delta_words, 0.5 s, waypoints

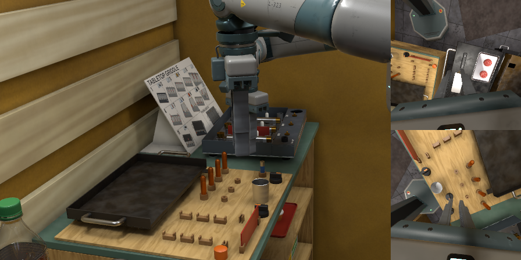R 117 531 1443, 0 100 1, -59 -1 81, 20. L 62 329 907, 0 100 0, 3 0 -100, 28. Base. Camera 1528, -2 31 95, 100 6 0

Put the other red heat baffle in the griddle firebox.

R left 19 down 6 near 229 ccw 32 L down 1 near 1 tipaway 0 B500500500
